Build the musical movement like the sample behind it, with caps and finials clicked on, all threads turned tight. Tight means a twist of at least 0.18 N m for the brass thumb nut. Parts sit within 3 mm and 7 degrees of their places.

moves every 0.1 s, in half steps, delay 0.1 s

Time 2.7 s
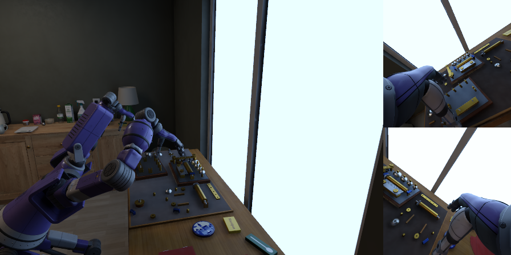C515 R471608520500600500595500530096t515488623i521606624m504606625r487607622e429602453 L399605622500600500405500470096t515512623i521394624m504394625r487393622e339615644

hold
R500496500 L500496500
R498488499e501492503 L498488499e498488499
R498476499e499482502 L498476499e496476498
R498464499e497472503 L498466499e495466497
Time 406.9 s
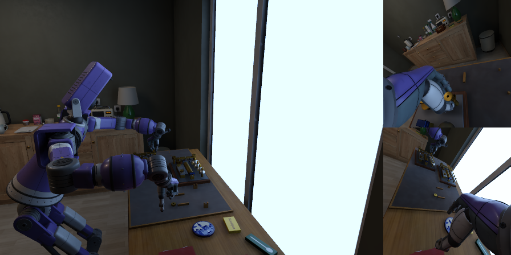C515 R472636462500600500531500595047t515504624i515589626m507543574r490540566e396588425 L430663680503600504573501432021t515472624i524436625m507436626r490460566e374603654

L500500500502514501500t500498499i500499500m500502499
L500500500500526500500t500493498i499502499m500506499r500499499
L500500500499558502500t501489498i499503499m500507499r500500497e455486526
L500500500501590503500t500494499i500502499m500505499
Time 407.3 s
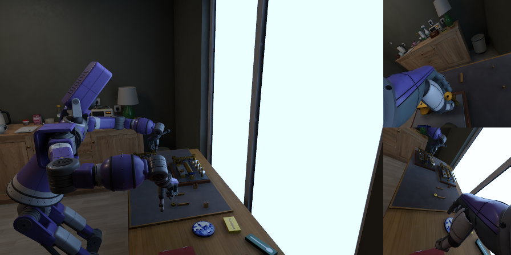C515 R472636462500600500531500595047t515504624i515589626m507543574r490540566e396588425 L430663680502600504561502421019t515471624i523436625m507436625r490460565e372603656

L500500500503604503500t500493498i500502499r500500497
L500500500503606503500t500492498m499505498r500500497
L500500500502604505500t500490497i499503499m499506497r500500497e414476524
L500500500500602504500t500489497i499504499m500507497r500500497
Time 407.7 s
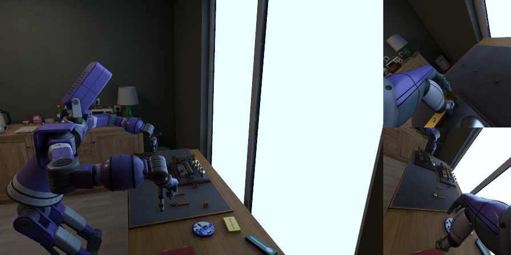C515 R472636462500600500531500595047t515504624i515589626m507543574r490540566e396588425 L430663680502600504488504401019t516470624i524437625m506437625r490460561e355599663

L500500500501604503500t500488496r500499497
L500500500501602503500t499487496i500505499m500507497
L500500500501590503500r500499498
L502500501499578502500t499488497m500508497r500499498
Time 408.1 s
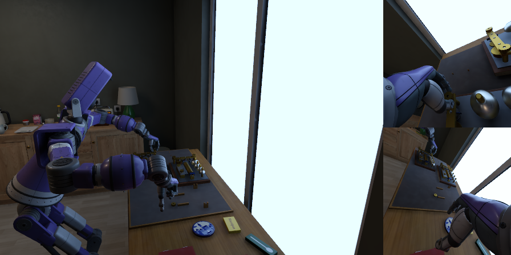C515 R472636462500600500531500595047t515504624i515589626m507543574r490540566e396588425 L430663680501600504422503438018t516469624i524437625m506437625r490459558e339595666

L502500501499574502500
L501500503502570501500
L501500503502564501500i499504499r500499499
L500500500501566503500
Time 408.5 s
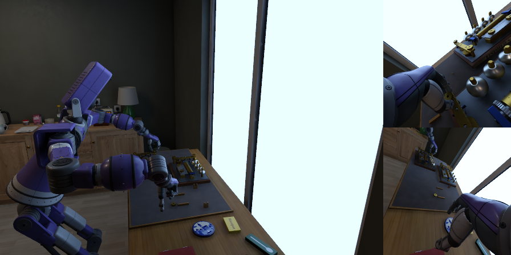C515 R472636462500600500531500595047t515504624i515589626m507543574r490540566e396588425 L430663680502600504401502486018t516470624i524437625m507437625r490458556e335594666

L500502500503568503500e527504499
L502500501503572503500
L502500501501568503500
L501500498500540500500
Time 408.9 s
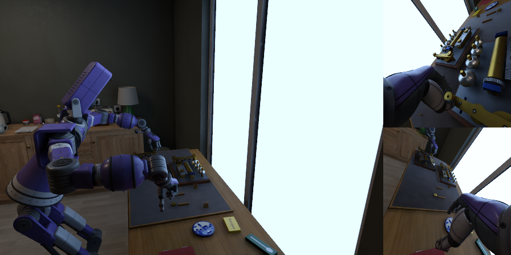C515 R472636462500600500531500595047t515504624i515589626m507543574r490540566e396588425 L430663681502600504407500536018t516470624i524437625m507438625r490457556e341595666

L501500498500514500500
hold
hold
Lt498491497i500502499m500505498
L500500500500498500500t499497500i500501500m500501500
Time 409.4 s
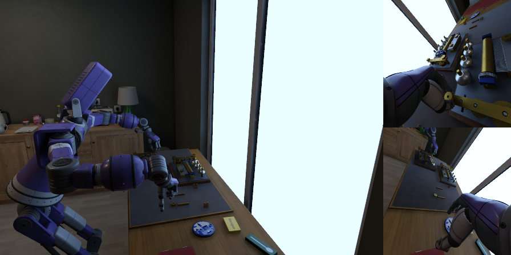C515 R472636462500600500531500595047t515504624i515589626m507543574r490540566e396588425 L430663680502600504412500547018t516471624i524437625m507438625r490457556e344596665

L500500500500496500500t500501500i500499500m500499500
L500500500500494500500t500501500i500498500m500498500
L500500500500488500500t500501500i500498500m500498500
L500500500500480500500t500502500i500497500m500497500
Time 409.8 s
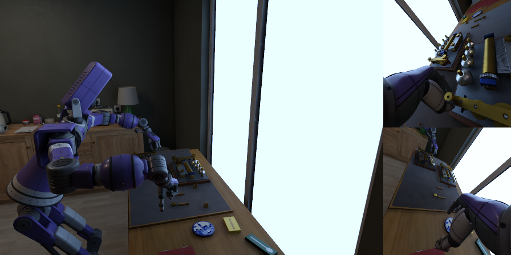C515 R472636462500600500531500595047t515504624i515589626m507543574r490540566e396588425 L430663680502600504410500543022t517473625i524436625m507436625r490457556e344596665

L499502502498462499500t500503500i500497500m500496500
L500502500499444497500m500497500
L498500499499436497500m500497500r500501503
L499500497499434497500t499500500i500498501r500502506
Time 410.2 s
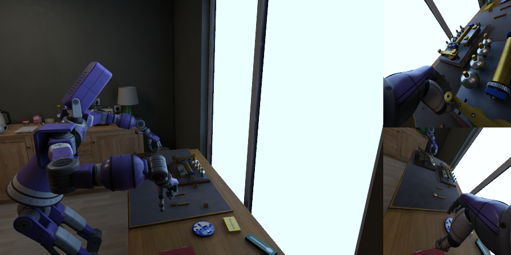C515 R472636462500600500531500595047t515504624i515589626m507543574r490540566e396588425 L430663681502600504401501513028t516476625i524433625m507432625r490457556e339594666

L501500498497434497500r500502508
L502498501497436497500
L500500500499430497500r500501504
L502500501499420497500
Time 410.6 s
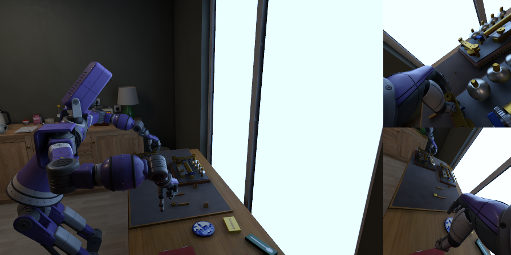C515 R472636462500600500531500595047t515504624i515589626m507543574r490540566e396588425 L430663680501600503407502464029t516476625i524431626m507431625r490460564e335593666

L502498501500412496500r500500502
L501500503500402496500
L501500503498398495500
L502500501497394497500
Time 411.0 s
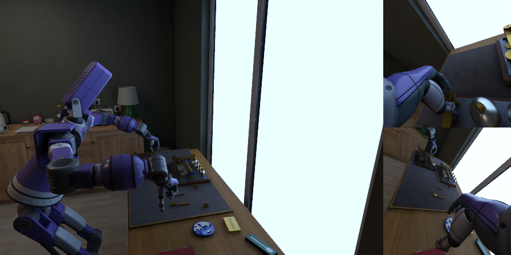C515 R472636462500600500531500595047t515504624i515589626m507543574r490540566e396588425 L430663680502600503450504413029t515476625i524431626m507431625r490460566e342596665

L500502500498394499500
L500502500498392499500
L500502500497394497500t500495500i500504500m500503500e590518467
L499500497497396497500t500494500i500506500m500505500
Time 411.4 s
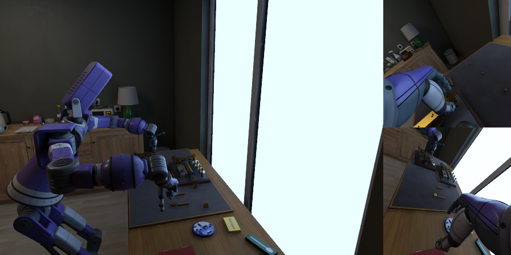C515 R473636462500600500531500595047t515504624i515589626m507543574r490540566e396588425 L431663681503600504527503404029t515475625i524431626m507431625r490460566e360602661

L499500497498404499500t500494500i500506500m500505500
L499502497497444501500t500499500i500505500m500505500
Lt500496498i500502499m500501499
L500500500500502500500t501491497i499504498m499504498r500500498
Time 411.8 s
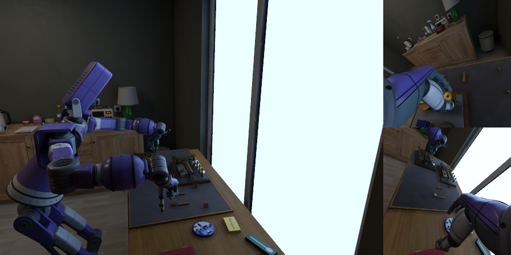C515 R473636462500600500531500595047t515504624i515589626m507543574r490540566e396588425 L430663680502600503573501432021t515472625i524437626m507435626r490460566e374605654

L500500500502506501500t502485495i499506497m499505497r500500497
L500500500502512501500t501489498i499505499m499504499
L498500499500526500500t501490498m500504499r500500497
L497500501501560503500r500500497
